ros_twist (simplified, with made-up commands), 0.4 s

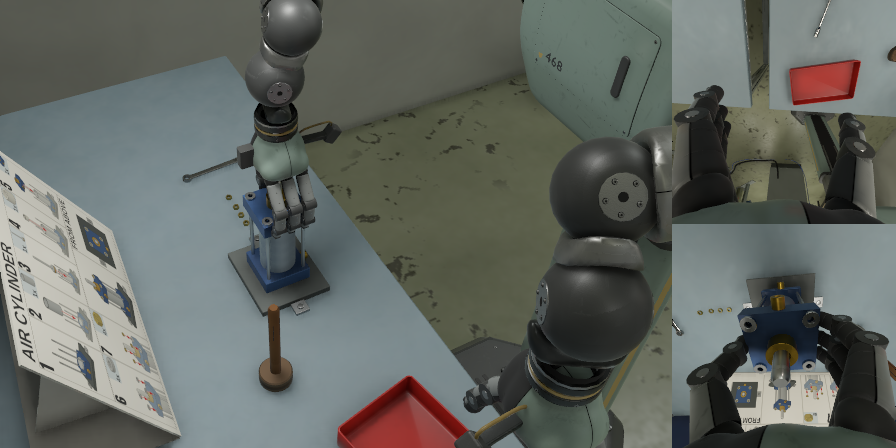R 517 -162 160, 0 0 -100, 0 100 0, 72, tips 0 -48 145, 23 42 147, 0 42 147, -23 42 147. L 537 401 340, 0 0 -100, 0 -100 0, 126, tips 0 76 145, 23 -74 147, 0 -74 147, -23 -74 147. Base. Camera 866 606 996, -35 -60 -72, -88 47 4

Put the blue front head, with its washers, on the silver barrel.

right_twist: {linear: {x: 0.001, y: 0.001, z: -0.024}, angular: {x: 0.00, y: 0.00, z: 0.00}}
right_gripper: {position: 0.057}
right_thumb: {thumb_x: 0.000, thumb_y: 0.000, thumb_z: 0.000}
right_index: {index_x: 0.000, index_y: 0.000, index_z: 0.000}
right_middle: {middle_x: 0.000, middle_y: 0.000, middle_z: 0.000}
right_ring: {ring_x: 0.000, ring_y: 0.000, ring_z: 0.000}
left_twist: {linear: {x: 0.000, y: 0.000, z: 0.000}, angular: {x: 0.00, y: 0.00, z: 0.00}}
left_gripper: {position: 0.126}
left_thumb: {thumb_x: 0.000, thumb_y: 0.000, thumb_z: 0.000}
left_index: {index_x: 0.000, index_y: 0.000, index_z: 0.000}
left_middle: {middle_x: 0.000, middle_y: 0.000, middle_z: 0.000}
left_ring: {ring_x: 0.000, ring_y: 0.000, ring_z: 0.000}
cmd_vel: {linear: {x: 0.000, y: 0.000}, angular: {z: 0.000}}
